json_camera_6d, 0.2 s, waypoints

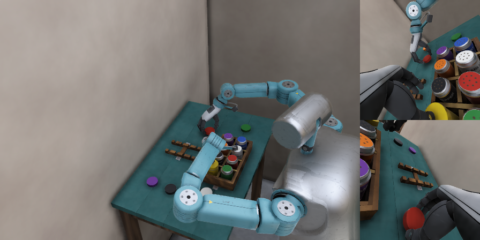R 151 48 1718, 7 78 62, -94 26 -21, 44, tips 15 17 124, 22 77 125, 4 75 125. L 131 156 1476, 6 72 69, 22 67 -71, 52, tips 14 -13 124, 21 -80 126, 4 -80 125. Base. Camera 2004, -8 -78 -62
{"right": {"position": [0.151, 0.048, 1.718], "rotation": [0.323, 0.570, -0.756, -0.943, 0.256, -0.211], "gripper": 0.044, "thumb": [0.015, 0.017, 0.124], "index": [0.022, 0.077, 0.125], "middle": [0.004, 0.075, 0.125]}, "left": {"position": [0.131, 0.156, 1.476], "rotation": [0.973, -0.196, 0.123, 0.225, 0.666, -0.711], "gripper": 0.052, "thumb": [0.014, -0.013, 0.124], "index": [0.021, -0.080, 0.126], "middle": [0.004, -0.080, 0.125]}, "base": [0.000, 0.000, 0.000]}

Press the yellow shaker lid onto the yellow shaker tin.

{"right": {"position": [0.152, 0.024, 1.680], "rotation": [0.324, 0.569, -0.756, -0.943, 0.257, -0.211], "gripper": 0.029, "thumb": [0.016, 0.030, 0.122], "index": [0.021, 0.067, 0.124], "middle": [0.004, 0.071, 0.124]}, "left": {"position": [0.131, 0.165, 1.483], "rotation": [0.973, -0.196, 0.126, 0.227, 0.674, -0.703], "gripper": 0.051, "thumb": [0.015, -0.014, 0.125], "index": [0.021, -0.080, 0.126], "middle": [0.004, -0.079, 0.125]}, "base": [0.000, 0.000, 0.000]}
